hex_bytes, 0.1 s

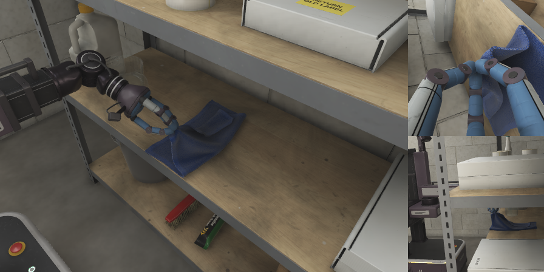R -80 524 616, 82 46 -35, -24 82 52, 1, tips 0 -7 147, 7 2 147, -10 5 148. Camera 1176, 1 67 74, 100 -1 0

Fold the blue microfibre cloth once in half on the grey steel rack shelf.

82084C7E07D78377DCFFF800800800800800800800800800
